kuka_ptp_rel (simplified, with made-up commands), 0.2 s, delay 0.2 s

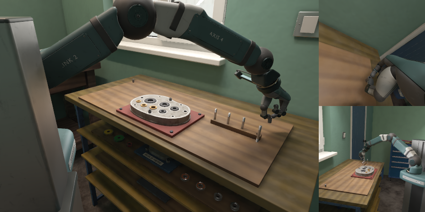R joints 89 51 64 28 0, 84 -739 61, 0 0 -100, 1 -100 0, 0, tips 17 34 106, 19 56 108, 7 44 65. Torso joints 552. Base. Camera -421 -224 385, 88 -22 -41, -24 -97 1

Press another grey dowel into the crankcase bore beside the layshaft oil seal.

PTP_REL {A1 -2.11, A2 -6.90, A3 10.43, A4 -3.41, A5 0.11}
GRIP(0.4)
